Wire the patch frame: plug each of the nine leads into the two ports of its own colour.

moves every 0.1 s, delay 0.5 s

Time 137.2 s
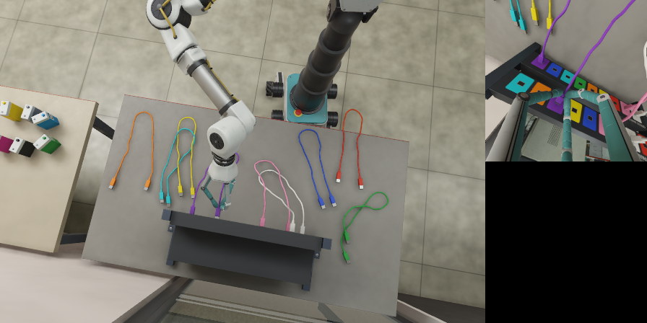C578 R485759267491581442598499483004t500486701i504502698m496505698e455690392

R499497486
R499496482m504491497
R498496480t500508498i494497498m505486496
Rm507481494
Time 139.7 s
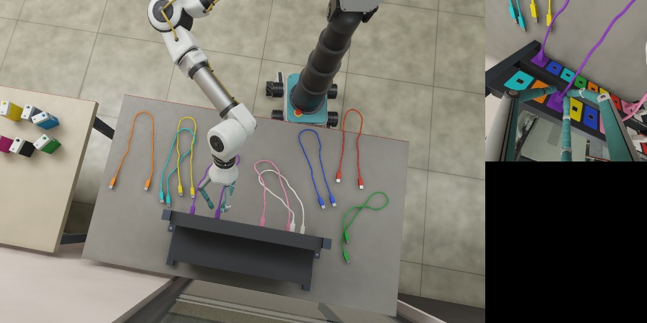C578 R485759265491581442598499483019t500468700i508504700m494504699e455691391

Rm508499497
Rm505499498
Rm503499499
Rm503499499
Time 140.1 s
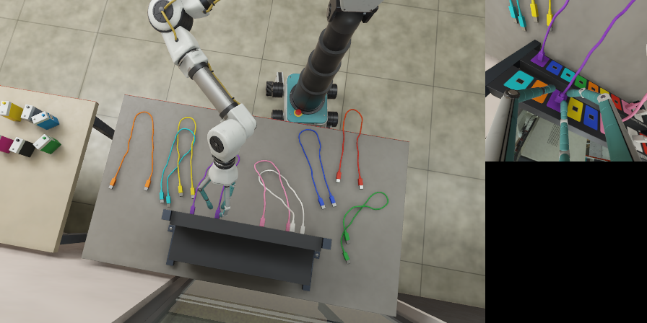C578 R485759265491581442598499483029t500468700i508504700m479505702e455691391

R502494504m504499498
R503486507
R498479515500499501500
R487476526500498501500t500501500
R474481536501496501500t500502500
R462488542502495500500t500503500
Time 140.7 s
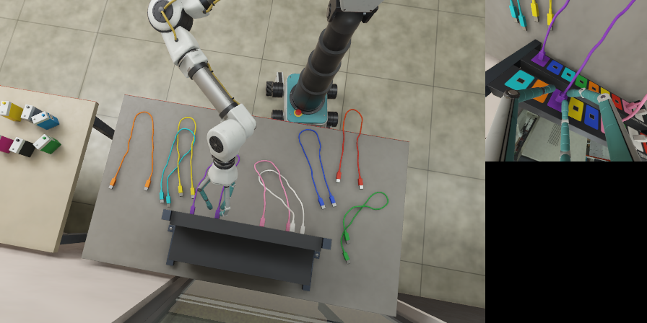C578 R485759265491581442598499483025t500468700i508504700m486506700e455691391

R454494544502493500500
R451498544503493500500
R451503543503492500500
R454511541503492501500
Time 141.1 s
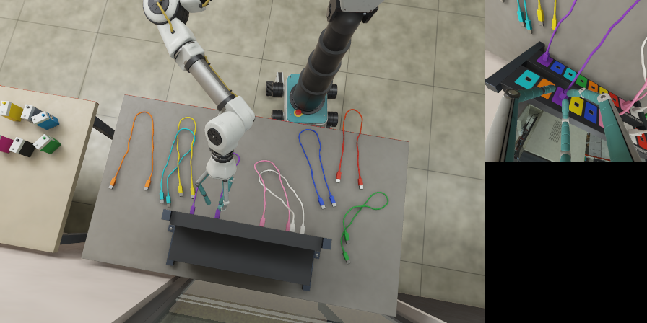C578 R481753271491581442599500484023t500469700i508504700m488505699e451685397

R462525534503492501500
R476541522503492501500
R489555511503492501500
R496563504502493501500
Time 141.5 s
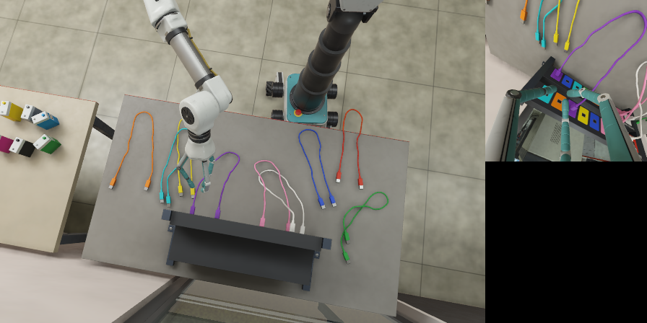C578 R466752285495583444600500492021t500471700i508504700m488505699e446671412

R499565502502493501500
R500563502502494501500
R501556502502494501500
R501546501
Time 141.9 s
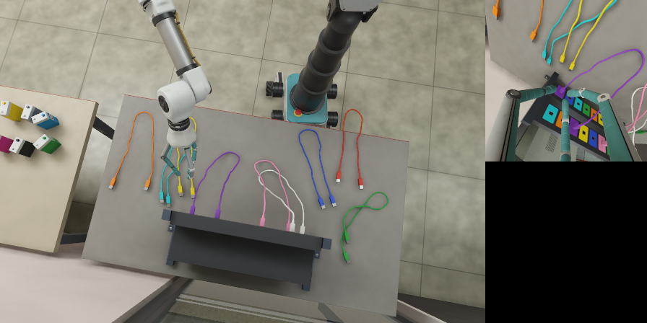C578 R456763294500584446600501501021t500471700i508504700m488505699e445667417

R502531501
R502516502500499501500
hold
hold
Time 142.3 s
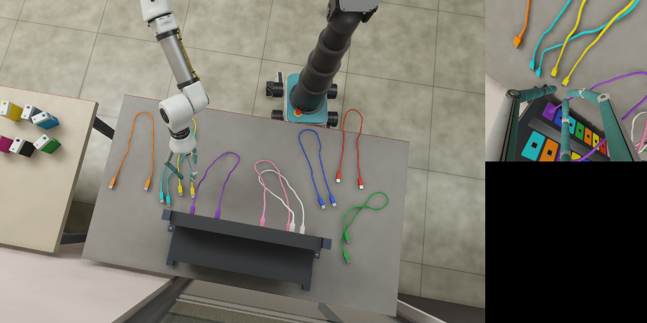C578 R456784294503586449600501509021t500471700i508504700m488505699e447677412

R501499501
hold
R501500501
R502505500497500500500
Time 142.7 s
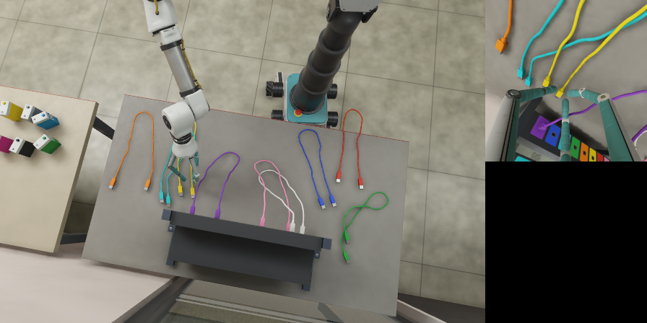C578 R456793294504586449599502511021t500471700i508504700m488505699e448682410

R503513500494500500500
R504519498492500499500
R504520497492500499500e505517498
R506514493
R506507489
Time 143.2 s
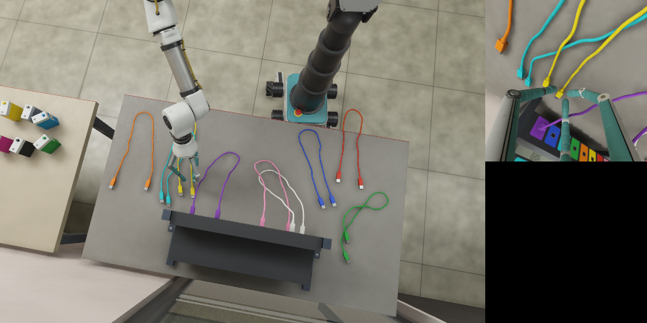C578 R456793294504586449599502511021t500471700i508504700m488505699e448682410

R506501485
R506500484
R502500485t500500499i501501500
R500500486
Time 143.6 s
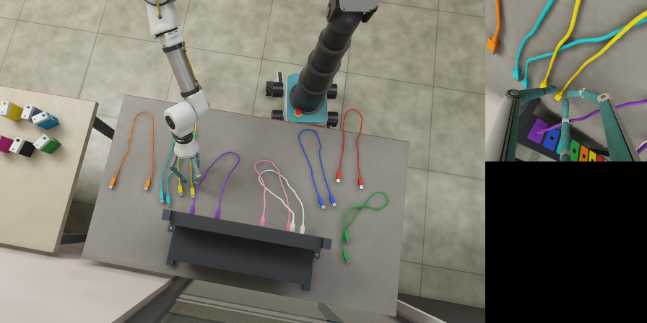C578 R456799293504582443599502511021t500471700i508504700m488505699e449687410

Ri502502501
R500500495i503502501
Ri505502501
Ri506501502
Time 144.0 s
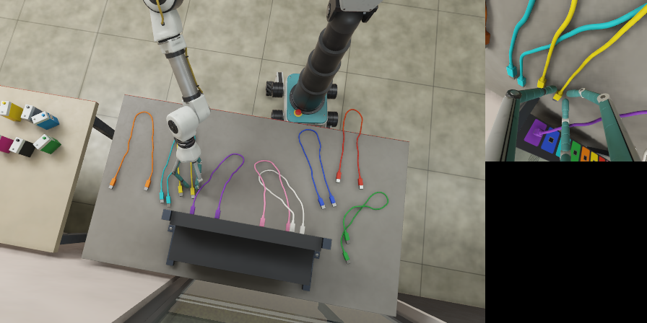C578 R458800288505581441599502511020t500471700i507504699m489505698e451690406

Ri507501503
Ri507500503
Rt500509501i503500501m509495498
Rt500517496i493496497m510495498
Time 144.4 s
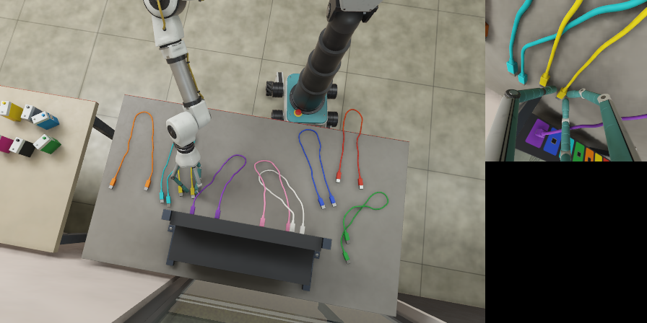C578 R457800285505581441599502511020t500471699i506505699m489505698e451691404

Rt500518495i488492494
Rt500519494i485491493m508496498
R502499502t500519494i485489493m512492496
Ri486487493m514490494
Rt500517494i488485493m514488493
